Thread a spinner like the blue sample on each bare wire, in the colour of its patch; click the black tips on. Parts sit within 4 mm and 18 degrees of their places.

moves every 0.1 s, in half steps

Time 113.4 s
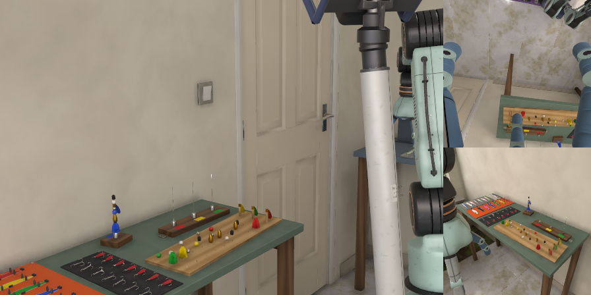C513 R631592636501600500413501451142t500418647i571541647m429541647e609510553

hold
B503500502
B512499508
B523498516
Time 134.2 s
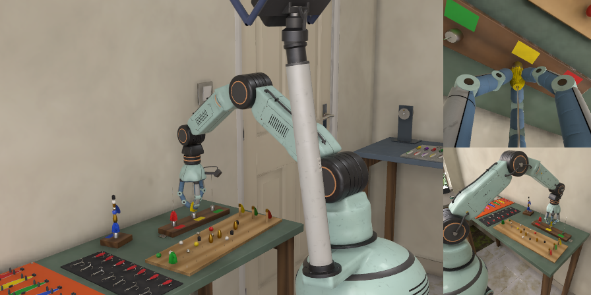C513 R470656713500600500436500423016t500484646i514507647m485508646e519551654

Rt500496500i504502500m496502500
Rt500493500i506504500m494504500
Rm496503500
hold
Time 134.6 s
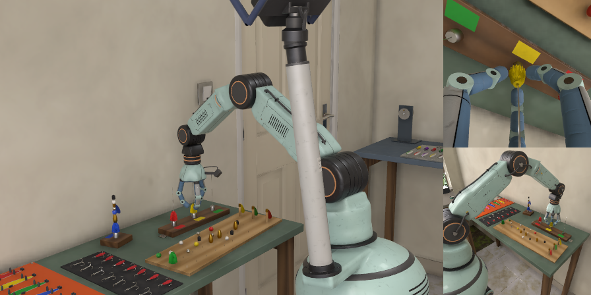C513 R470656713500600500436500423029t500477646i520511647m480512646e519551654

R500494500
R500486500
R500462500
R500432500
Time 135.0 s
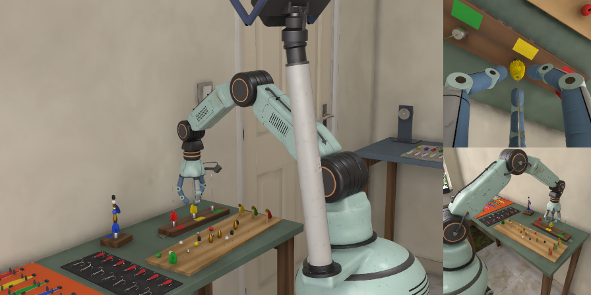C513 R470652713500600500436500423030t500477646i520511647m480512646e519549653

R502408498
R500396498
R498408492
R497434480
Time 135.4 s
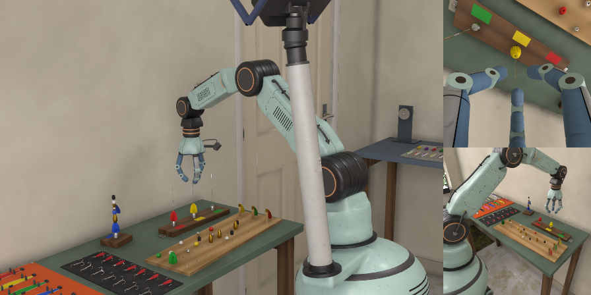C513 R470630712500600500436500423030t500477646i520511647m480512646e523541649

R493462450
R490484414
R487496388
R485500376
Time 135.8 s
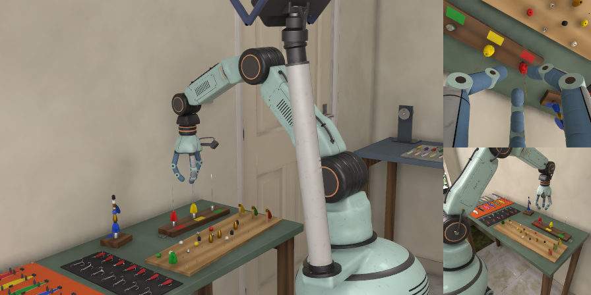C513 R468627692500600501436500423030t500477646i520511647m480512646e526531638

R485500376
R485500374
R485506376
R485516376
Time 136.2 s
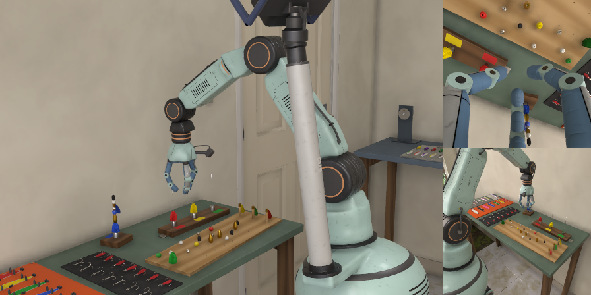C513 R464628665500600501436500423030t500477646i520511647m480512646e528523625

R485534382
R487554390
R487570396
R487576400
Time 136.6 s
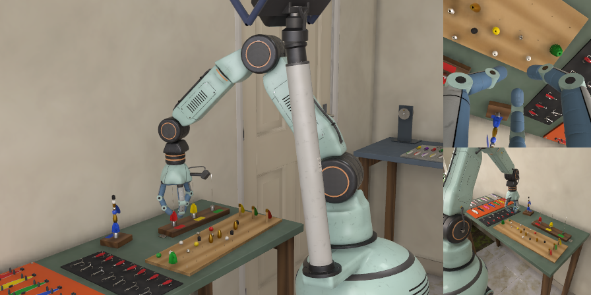C513 R461640641500600501436500423030t500477646i520511647m480512646e526522618

R487576404
R488574408
R492558428
R495536456
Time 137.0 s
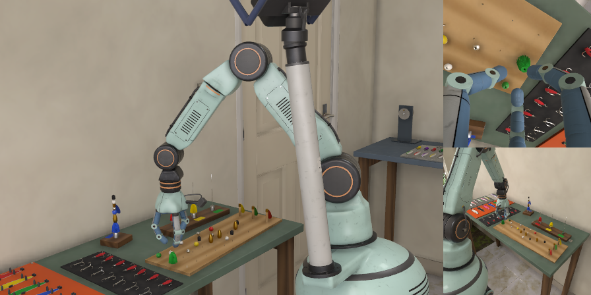C513 R458654624500600500436500423030t500477646i520511647m480512646e517527614

R497516480
hold
R500500500500500500500
R500500500
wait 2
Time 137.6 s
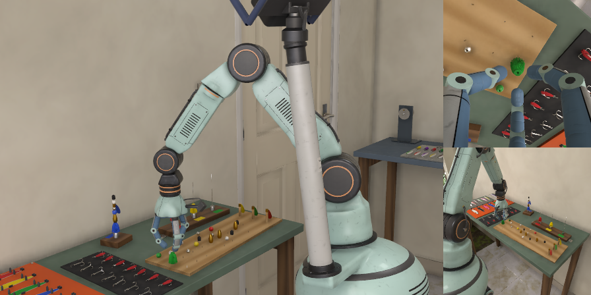C513 R458656622500600500436500423030t500477646i520511647m480512646e515528613

R500502500
R500510500
R498518498
R498526498
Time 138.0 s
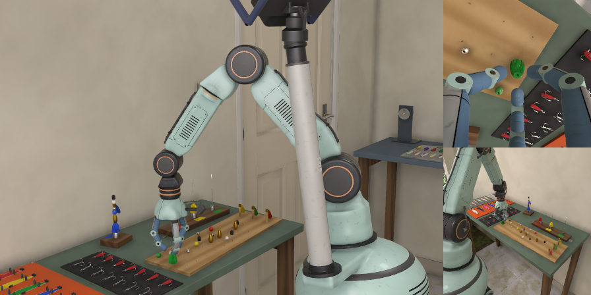C513 R458659622500600500436500423030t500477646i520511647m480512646e514529613

R500528500
R500526500
R500520500
R500512500t500501500i498499500m500499500
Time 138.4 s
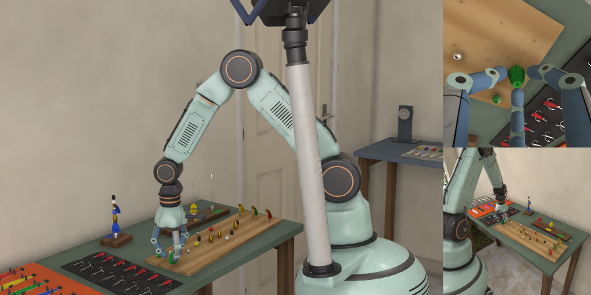C513 R458664622500600500436500423030t500477646i520511647m480512646e511531614

R500506500t500504500i495498500m504498500
Rt500504500i495498500
Rt500504500i495497500m504498500
Rt500504500i495497500m504497500
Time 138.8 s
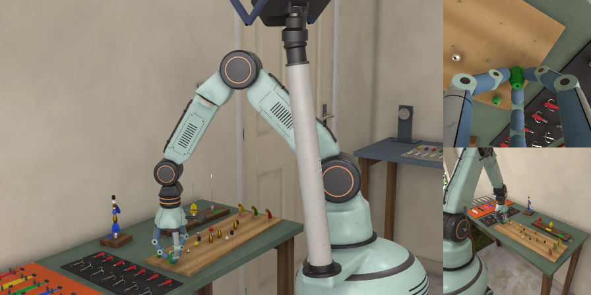C513 R458664622500600500436500423020t500481646i515509647m484510646e510532614

Rt500504500i495497499m504497500
Rt500504500i495497499m504497500
Rt500501500i498499499m501499499
R500496500t500503498i495497497m505497497
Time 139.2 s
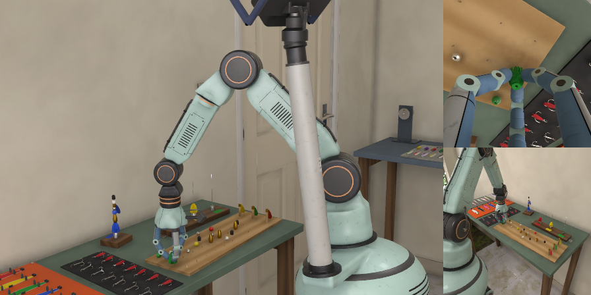C513 R458664622500600500436500423015t500484647i512507647m486508647e511532614

R500488500t500506497i491495495m509495495
R502466510
R507438524i492496496m508496496
R513420546
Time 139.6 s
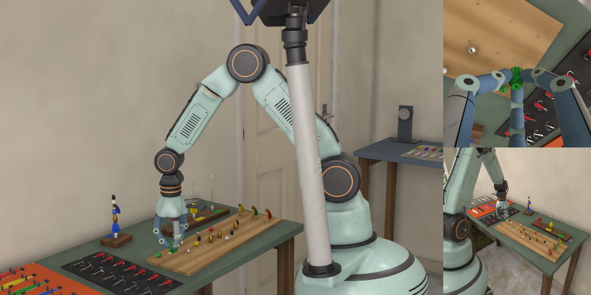C513 R459654625499600500436500423013t500484646i512506646m487508646e515528614

R518412568
R518414580
R520418585
R522424589
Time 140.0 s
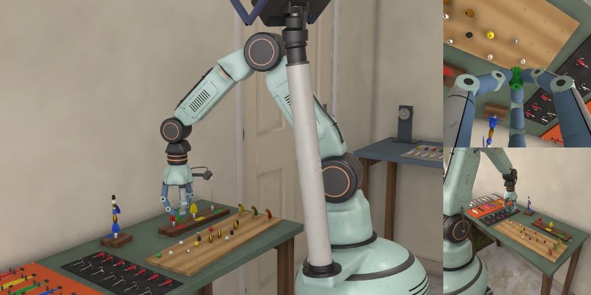C513 R463636643499600500436500423013t500484646i512506646m487508646e527521617

R525430595
R525446603
R527468611
R527486617
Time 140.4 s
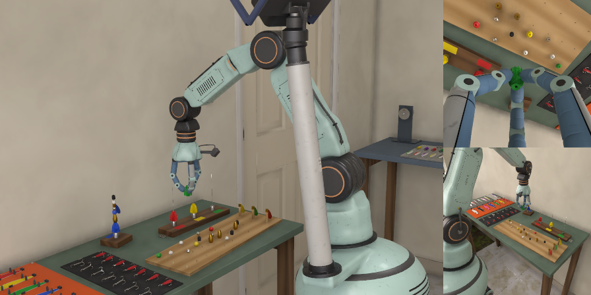C513 R469626663500600500436500423013t500484646i512506646m487508646e533520622

R529496619
R529500621
R529500619
R529500619
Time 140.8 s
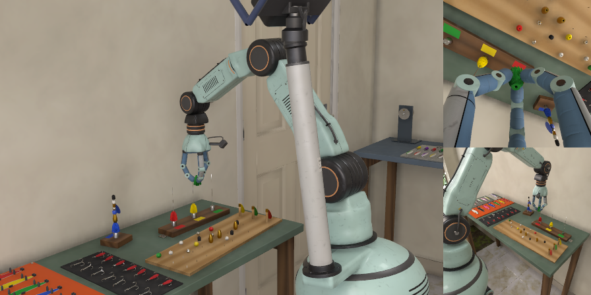C513 R476625692500600500436500423013t500484646i512506646m487508646e531525633

R529502621
R527502619
R529500619
R527500611
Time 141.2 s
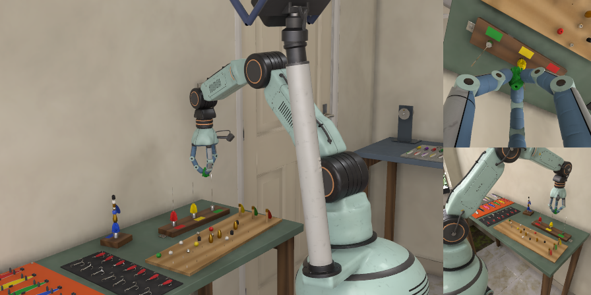C513 R483625718500600500436500423013t500484646i512506646m487508646e530535647

R525500603
R518502576
R511502544
R504500518
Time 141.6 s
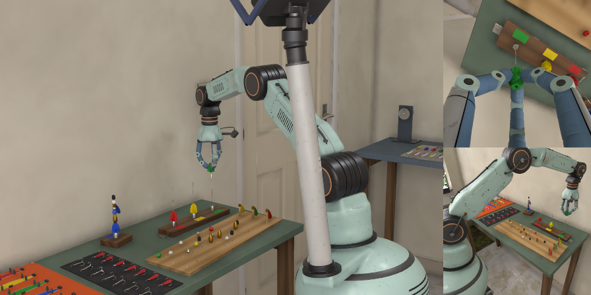C513 R486626732500600500436500423013t500484646i512506646m487508646e529545658

hold
hold
hold
R500504498
R500508498
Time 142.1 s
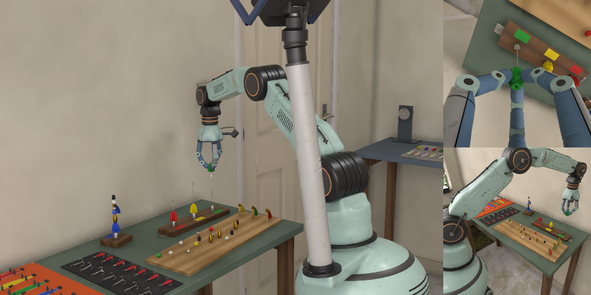C513 R486626732500600500436501423013t500484646i512506646m487508646e530545658

R500510498t500506497i493497497m507495496
R500510500
R500510500
R500510500
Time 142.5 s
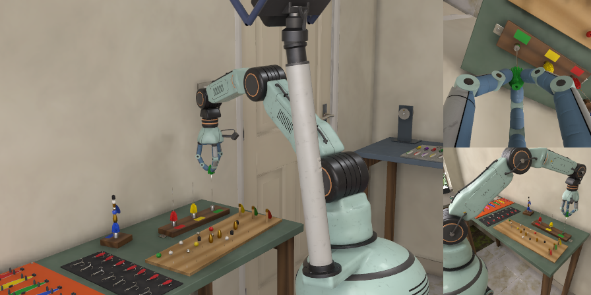C513 R486628732500600500436501423013t500485646i512507646m486508646e529546658

hold
R500502500
hold
hold
R500508500
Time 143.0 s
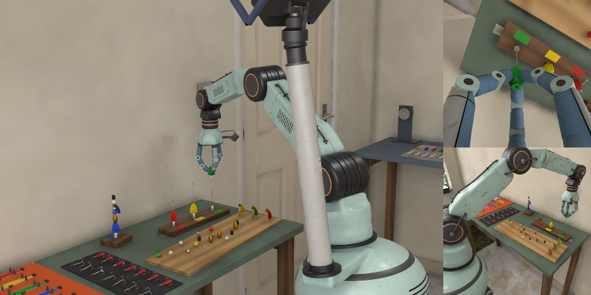C513 R486629732500600500436501423013t500485646i512507646m486508646e529546658

R500518500
R500538500
R500558500
R500574500
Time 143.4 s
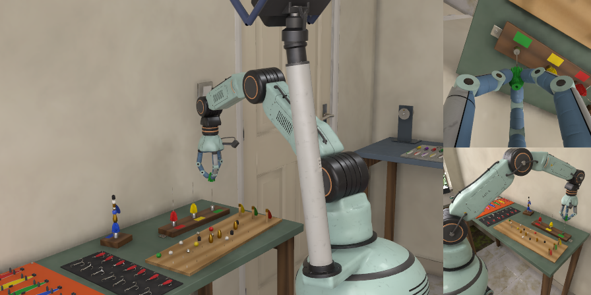C513 R486637732500600500436500423013t500485646i512507646m486508646e528548660

R500578500
R500576498
R500568498
R500546500
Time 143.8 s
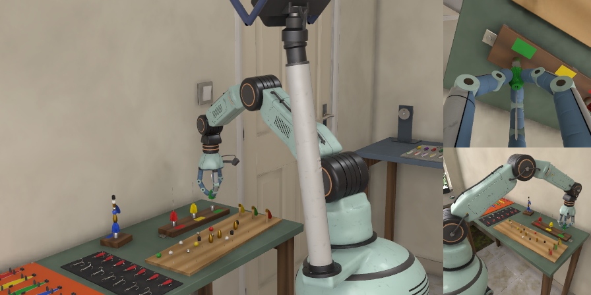C513 R486653732500600500436500423013t500485646i512507646m486508646e526554663

R500526500t500504498i494498497m506497497
R500510500t500501499i498499499m502499499
Rt500499500i501500500m499500500
Rt500497500i503502500m497501500
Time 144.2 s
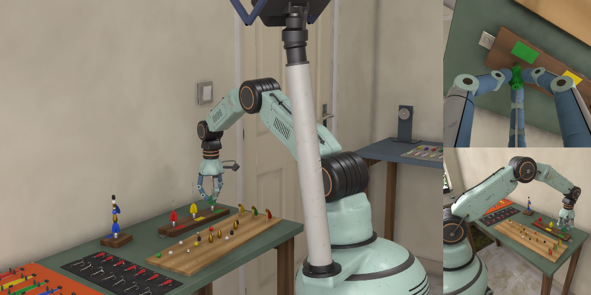C513 R486656732500600500436500423015t500484646i513507647m486508646e526555663

R500500500t500497500i503502500m497502500
hold
Ri503502500m499501500
hold
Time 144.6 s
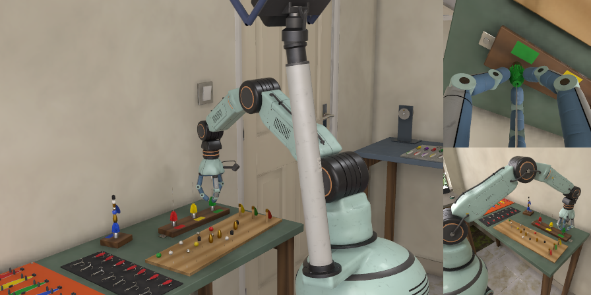C513 R486656732500600500436500423022t500481646i516509647m483510646e526555663

R500494500t500499501i502501500
R500484500
R500456500
R500426500
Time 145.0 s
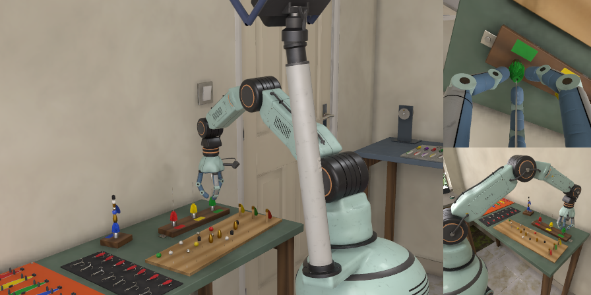C513 R486652732500600500436501423024t500480647i517510647m483510646e527553662

R500404500
R500398500
R504412492
R509440478498500500500
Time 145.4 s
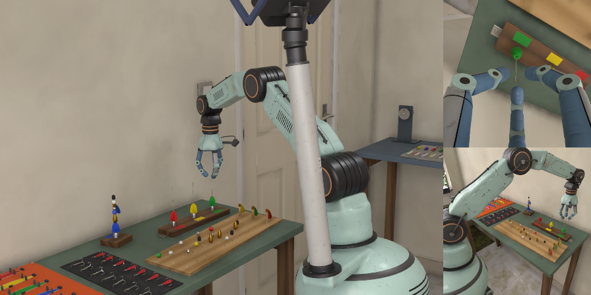C513 R487632731500600501436501423024t500480647i517510647m483510646e529545658

R523478451
R536516423
R542544407
R541562405
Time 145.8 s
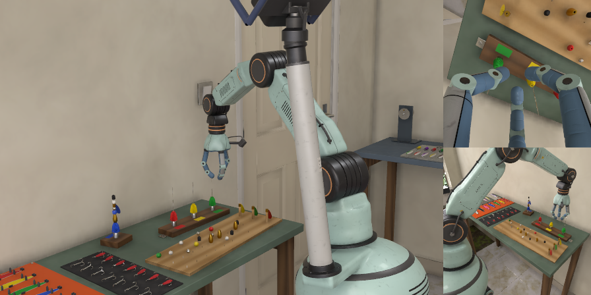C513 R493633716500600500436500423024t500480647i517510647m483510646e534533648

R540574407
R540576411
R540576413
R538572417
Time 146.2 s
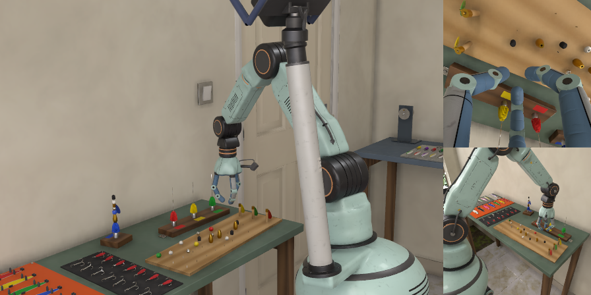C513 R502649697500600500436500423024t500480647i517510647m483510646e536528642

R528552439
R517530466
R508512486
hold
